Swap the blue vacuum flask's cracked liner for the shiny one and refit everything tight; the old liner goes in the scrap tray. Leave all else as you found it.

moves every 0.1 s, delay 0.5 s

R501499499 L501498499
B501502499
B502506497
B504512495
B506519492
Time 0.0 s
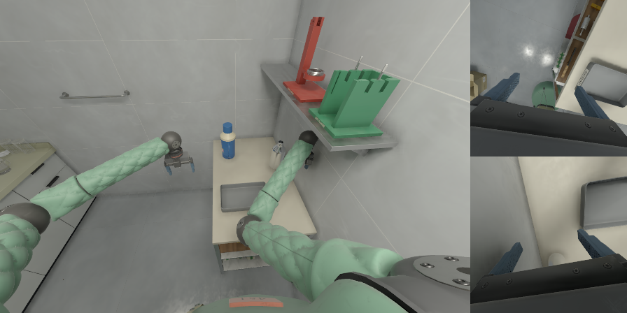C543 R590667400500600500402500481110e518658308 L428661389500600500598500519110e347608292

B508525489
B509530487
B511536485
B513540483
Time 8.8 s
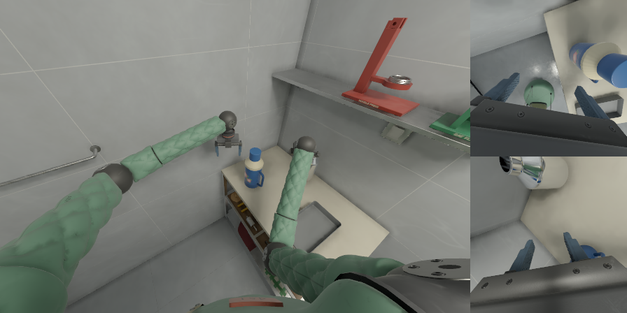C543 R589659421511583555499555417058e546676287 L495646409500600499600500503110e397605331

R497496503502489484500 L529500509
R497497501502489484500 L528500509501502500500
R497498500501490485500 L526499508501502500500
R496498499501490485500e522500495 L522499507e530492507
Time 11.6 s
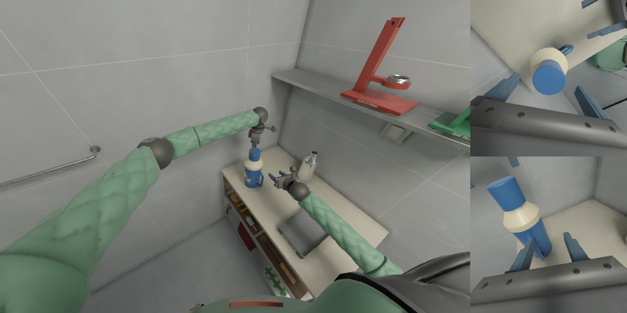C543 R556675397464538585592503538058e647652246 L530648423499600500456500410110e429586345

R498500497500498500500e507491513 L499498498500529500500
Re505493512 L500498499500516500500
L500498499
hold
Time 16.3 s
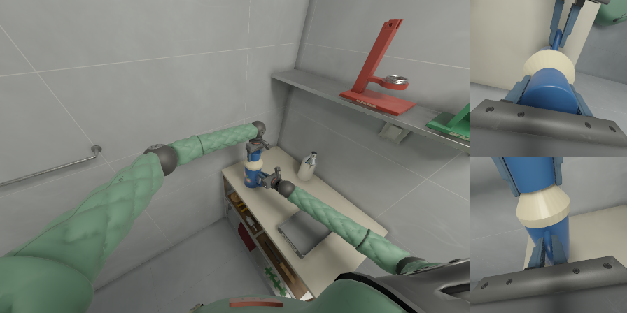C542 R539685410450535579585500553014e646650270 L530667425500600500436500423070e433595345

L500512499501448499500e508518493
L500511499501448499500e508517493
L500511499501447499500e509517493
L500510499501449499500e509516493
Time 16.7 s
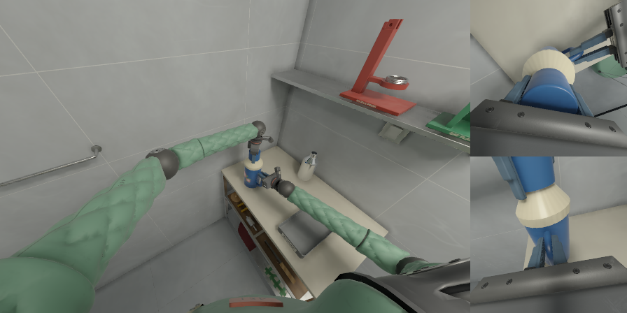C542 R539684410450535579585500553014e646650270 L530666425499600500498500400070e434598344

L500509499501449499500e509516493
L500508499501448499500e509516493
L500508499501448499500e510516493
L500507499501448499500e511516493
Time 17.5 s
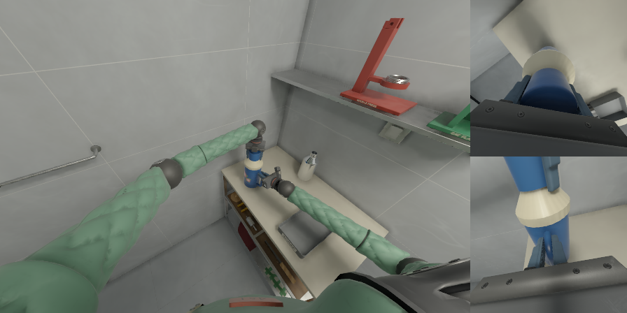C542 R539684409450535579585500553014e646650269 L530666424500600499600500497070e436608339

L500503499501449499500
L500502498501449499500
L500502498500449499500e515512493
L500501498500454499500
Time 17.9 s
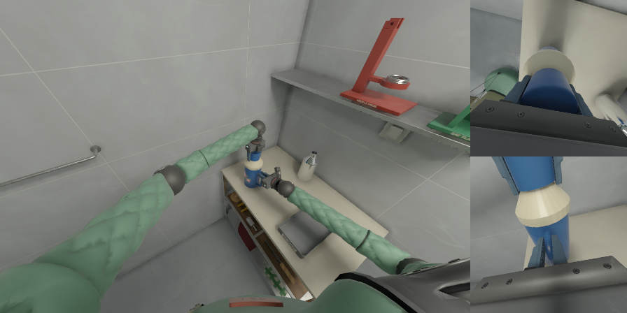C542 R539684409450535579585500553014e646650268 L529666424500600500574500567070e438614336

L500500498500463499500
L500500498500476499500
L500500499500489499500
hold
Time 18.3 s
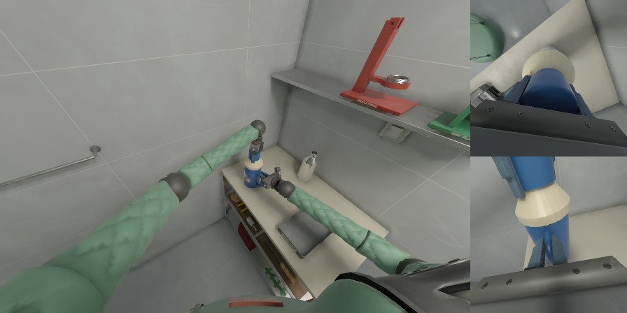C542 R539684409450535579585500553014e646650268 L529666424500600500506500600070e442620332

L500500498
hold
L500500498500500499514
hold
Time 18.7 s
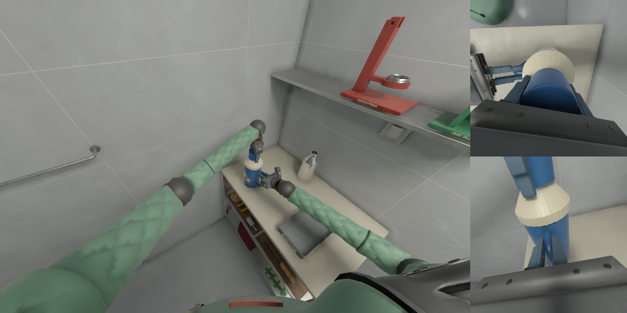C542 R539684409450535579585500553014e646650268 L529665423500600500469500595070e444623329

hold
hold
L499498499501506500500
L499498499501517500500
L499498499500531500500e499484509
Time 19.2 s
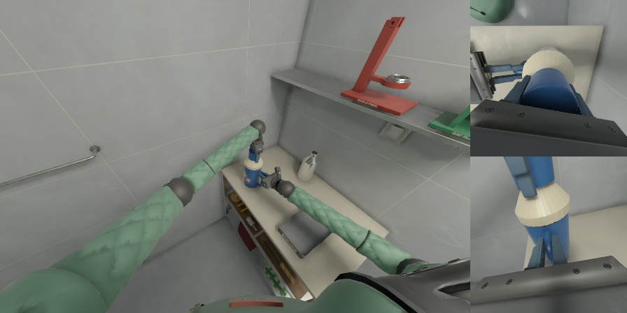C542 R539684408450535579585500553014e646650268 L529666423500600500468500595080e444623329

L499498499500544500500
L498496499500551500500
L499497498500553500500
L499497499500554500500e499481511
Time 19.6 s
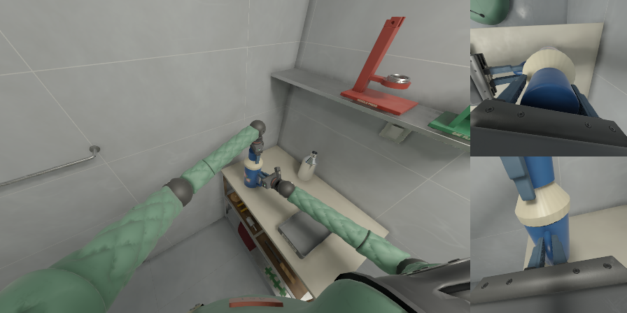C543 R538684408450535579585500553014e645650267 L529666423500600501480500598084e443623330

L499498498500554500500
L499497499500554500500
L500497499500554500500e503482508
L500497499500553500500
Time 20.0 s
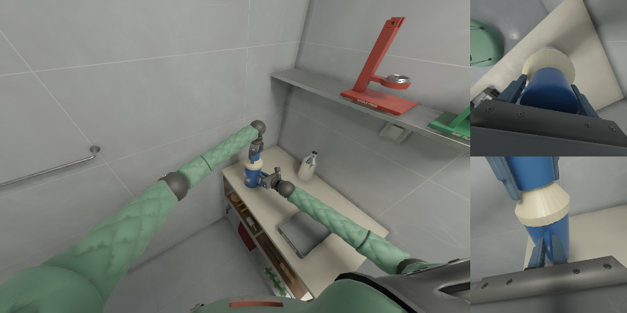C543 R539684408450535579585500553014e645650267 L529665423500600500550500586084e439617333

L499497498500554500500
L499498498500554500500e503485507
L498497499500554500500
L499496499500554500500
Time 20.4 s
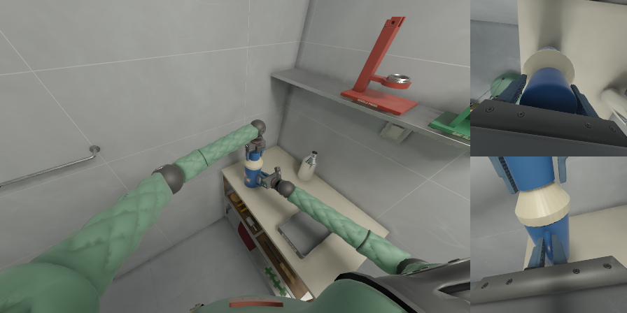C543 R539684408450535579585500553014e646650267 L530665423500600501597500522084e435610337

L500497498500553500500
L499497498500553500500e507486506
L499498499500554500500
L499497499500553500500
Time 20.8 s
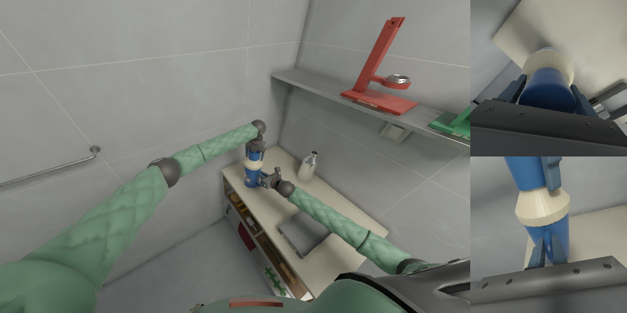C543 R539684408450535579585500553014e646650267 L529665423500600501582500443084e433604339

L499497498500553500500
L499498498500553500500e508489505
L499498499500553500500
L499496499501554500500
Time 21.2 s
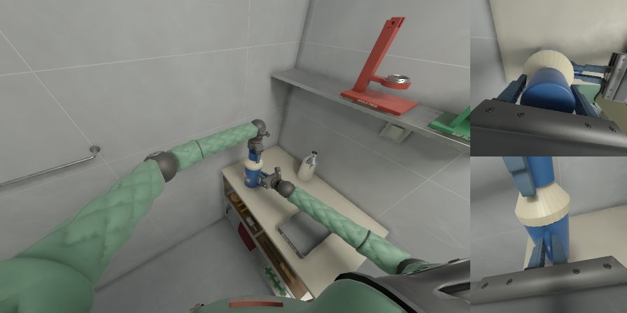C543 R539684408450535579585500553014e645650267 L529665423500600500515500401084e431599341

L499497498500554500500
L499497499500548500500e510491503
L499498499500537500500
L499498499500523500500
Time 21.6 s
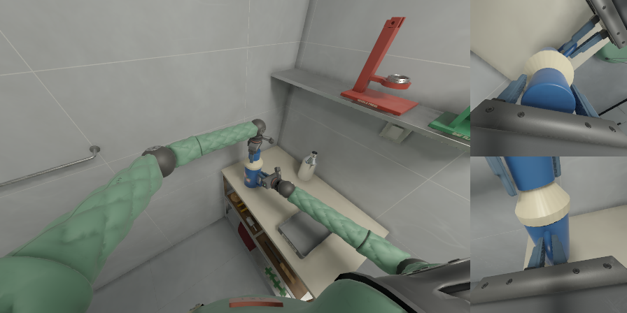C543 R539684408450535579585500553014e646650267 L529664423500600500439500421084e431594343

L500498498500510500500
hold
hold
hold
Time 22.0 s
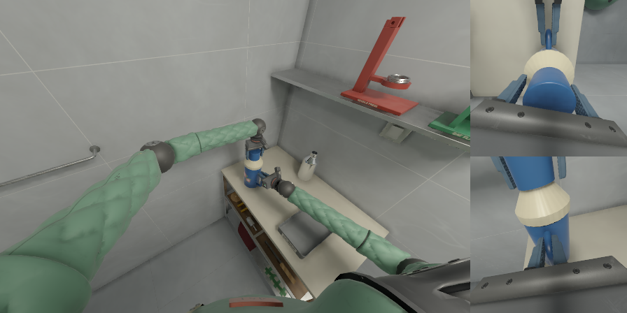C543 R539684408450535579585500553014e646650267 L529664423500600500402500480084e430590344

L499499499500500499460
L499499499500500499460
L498498498500500500460
L499498498
hold
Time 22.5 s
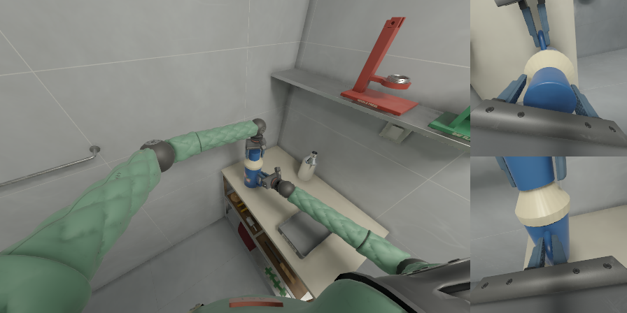C543 R539684408450535579585500553014e646650267 L530664423500600500401500488084e431590344

hold
hold
L499498499501500500460
L500498499501500500490
L500498499500500500490
